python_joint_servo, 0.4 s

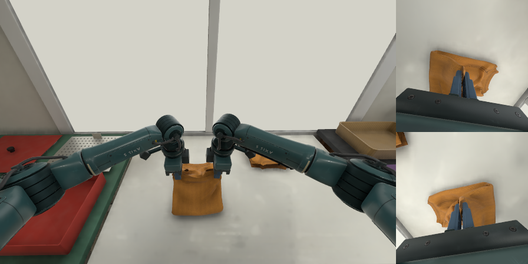R joints 69 20 -75 81 -115 88 147, 530 -67 892, 11 5 -99, -99 -1 -11, 5. L joints 67 20 -73 81 -117 90 147, 528 69 888, 10 -3 -99, 99 1 10, 5. Torso joints 413. Base. Head 0 35. Camera 118 0 1358, 82 0 -57, 0 -100 0
right.servo_j([1.198, 0.357, -1.301, 1.416, -2.002, 1.537, 2.559])
right.gripper.move(0.005)
left.servo_j([1.172, 0.350, -1.274, 1.418, -2.034, 1.571, 2.571])
left.gripper.move(0.005)
torso.move(0.413)
base.move(0.000, 0.000, 0.000)
head.move(-0.001, 0.612)

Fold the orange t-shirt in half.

right.servo_j([1.198, 0.359, -1.301, 1.424, -2.002, 1.539, 2.564])
right.gripper.move(0.002)
left.servo_j([1.172, 0.353, -1.273, 1.426, -2.034, 1.573, 2.575])
left.gripper.move(0.003)
base.move(0.079, 0.002, -0.001)
